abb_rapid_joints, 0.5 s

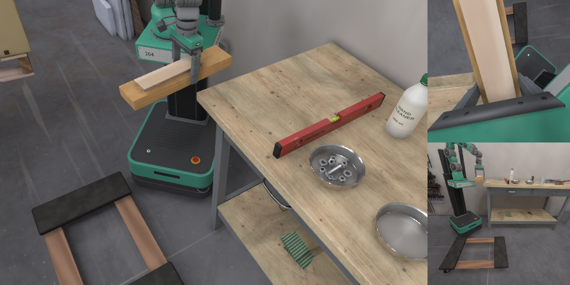R joints -30 -18 24 115 7 57 63, 375 150 974, 6 -4 -100, -63 -78 0, 89. Torso joints 505. Camera 1275 422 1669, -66 -12 -74, -22 98 4
MoveAbsJ [-29.8,-18.4,24.5,114.8,6.9,57.2,62.9], vmax, fine, tool0;
g_MoveTo 88.7;
Set_torso [504.8];

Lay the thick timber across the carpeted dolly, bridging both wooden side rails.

MoveAbsJ [-9.8,-12.2,26.6,111.0,6.1,50.8,41.7], vmax, fine, tool0;
g_MoveTo 78.8;
